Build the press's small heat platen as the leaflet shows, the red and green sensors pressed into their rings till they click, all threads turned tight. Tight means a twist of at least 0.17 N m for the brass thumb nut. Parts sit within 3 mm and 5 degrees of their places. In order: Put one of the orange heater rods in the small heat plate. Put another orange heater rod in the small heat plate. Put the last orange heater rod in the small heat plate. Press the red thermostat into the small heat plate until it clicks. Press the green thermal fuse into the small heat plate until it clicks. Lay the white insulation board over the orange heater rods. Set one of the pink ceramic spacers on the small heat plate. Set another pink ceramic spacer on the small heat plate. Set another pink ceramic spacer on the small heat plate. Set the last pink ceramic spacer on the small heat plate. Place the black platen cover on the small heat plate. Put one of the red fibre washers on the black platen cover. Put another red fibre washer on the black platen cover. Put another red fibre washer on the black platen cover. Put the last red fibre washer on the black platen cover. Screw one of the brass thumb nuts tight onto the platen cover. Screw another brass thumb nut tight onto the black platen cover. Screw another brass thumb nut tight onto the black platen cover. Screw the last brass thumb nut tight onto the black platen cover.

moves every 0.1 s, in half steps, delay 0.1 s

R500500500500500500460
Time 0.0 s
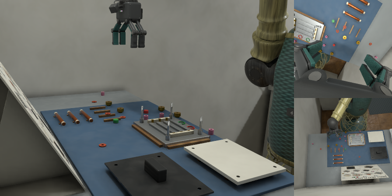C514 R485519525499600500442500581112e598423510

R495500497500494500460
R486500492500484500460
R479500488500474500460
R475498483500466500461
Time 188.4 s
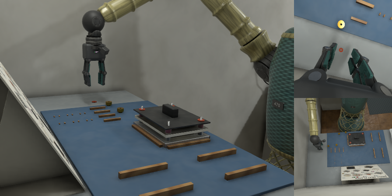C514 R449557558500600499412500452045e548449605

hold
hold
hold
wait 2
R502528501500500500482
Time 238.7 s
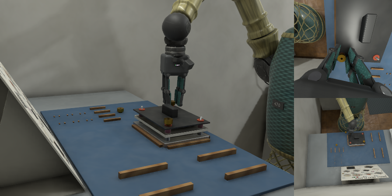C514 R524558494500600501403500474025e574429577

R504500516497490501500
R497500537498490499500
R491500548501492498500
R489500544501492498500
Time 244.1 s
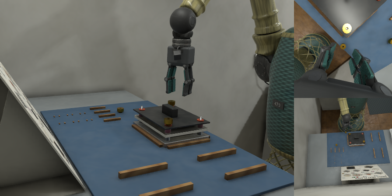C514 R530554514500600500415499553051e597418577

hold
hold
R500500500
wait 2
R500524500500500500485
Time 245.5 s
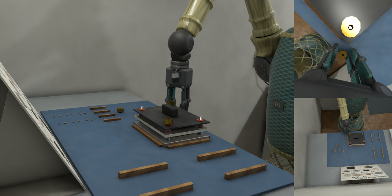C514 R530572514500600500415500552036e586424568

hold
R500500500
hold
hold
hold
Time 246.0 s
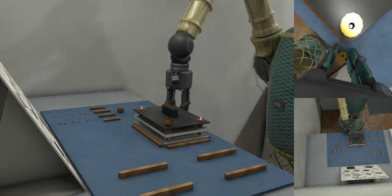C514 R530574514500600500415500552036e585424568

R500500500500500500481
hold
hold
hold
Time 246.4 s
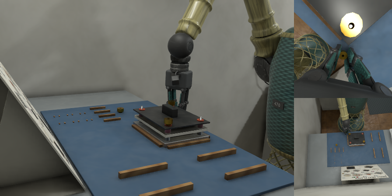C514 R530574514500600500415500552021e585424568

hold
R503498499500500500495
hold
R500500500
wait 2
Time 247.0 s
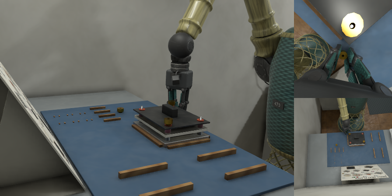C514 R530574514500600500415500552020e585424568

hold
R500468500
R499436497
R497410494
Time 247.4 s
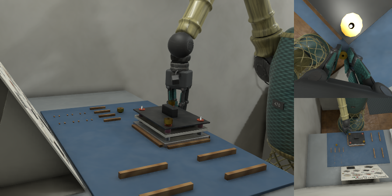C514 R530572514500600500415500552020e587423569

R489404487500498500500
R477422475500492500500
R470448467500484500500
R472474468501474498500
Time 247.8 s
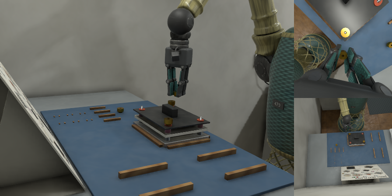C514 R528553511499600500413500550020e594419576

R476488473500466500500
R478494474499464502500
R478496474500464500500
R472498468500464500500
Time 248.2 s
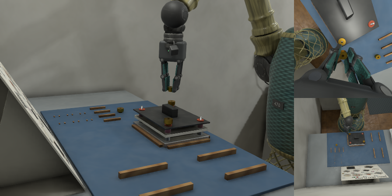C514 R522549505500600500404500529020e587421578

R466500462498464499500
R466500460498464499500
R465500461499464502500
R466500460499464502500
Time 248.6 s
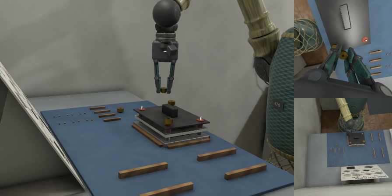C514 R515549497501600500400501502020e577427578

R466500460500464500500
R466500460500464500500
R466500462499464502500
R473500466497462501500
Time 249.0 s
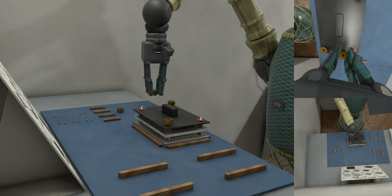C514 R509549489500600500403500477020e567433575

R478502474498466499500
R481514480500480500500
R485524482
R493520489
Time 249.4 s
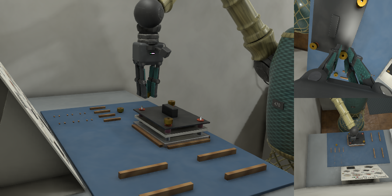C514 R502550482500600500412500453020e559439574

R498506496
hold
hold
hold
